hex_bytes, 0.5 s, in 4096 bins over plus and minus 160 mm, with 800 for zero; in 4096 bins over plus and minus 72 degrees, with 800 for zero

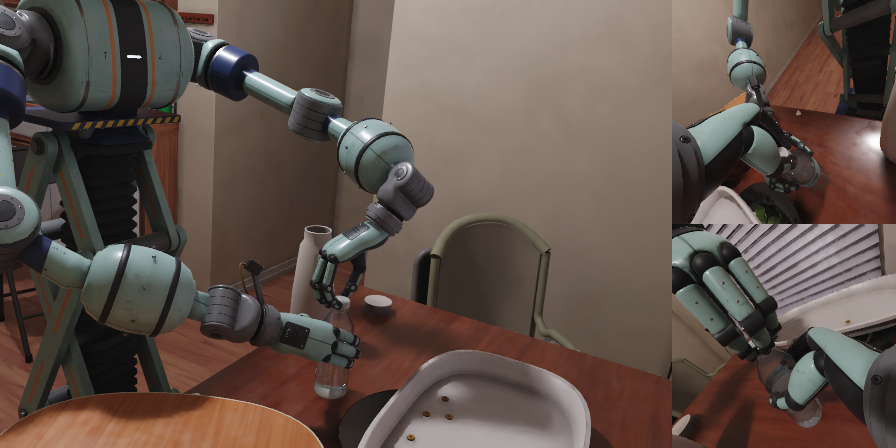R 41 466 894, 44 49 75, 86 -1 -50, 48, tips 15 15 124, 20 77 125, 4 79 125, -13 76 122. L 39 392 904, 0 100 0, 92 0 38, 15, tips 21 -34 123, 21 -60 125, 4 -68 125, -13 -59 121. Camera 1306, 2 28 96, 100 -9 0

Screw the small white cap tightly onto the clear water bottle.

8047FC800800800800A868008008008008008008008008008008008007E67FC80B8067F8708AFA7E988981780377A8067F4792806808785801
